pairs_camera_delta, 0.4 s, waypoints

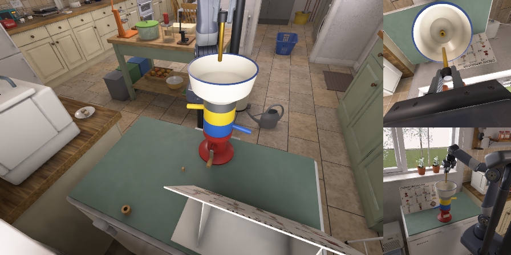R 75 -266 428, -9 93 36, 95 18 -25, 23. Base. Camera 645, -5 -72 -69

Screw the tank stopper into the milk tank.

position x=+12 y=+38 z=+47 rotation rx=+0.4 ry=-0.4 rz=-0.7 grip=-23
